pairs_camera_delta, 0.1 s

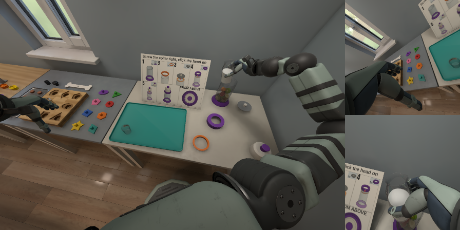R 286 -224 597, -59 20 78, 34 -81 47, 49, tips 13 8 105, 17 69 105, 3 70 105, -10 68 102. L -403 9 380, 0 58 81, 34 76 -55, 81, tips 13 10 103, 18 -89 104, 3 -89 105, -11 -90 102. Base. Head -20 54. Camera 613, 0 -59 -81

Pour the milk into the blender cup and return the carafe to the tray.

R: position x=+46 y=-14 z=+3 rotation rx=-0.1 ry=+1.6 rz=-1.2 grip=-15 thumb thumb_x=+2 thumb_y=+23 thumb_z=-3 index index_x=+0 index_y=-13 index_z=-2 middle middle_x=+0 middle_y=-6 middle_z=-1 ring ring_x=+0 ring_y=-5 ring_z=-1 | L: position x=+0 y=+0 z=+0
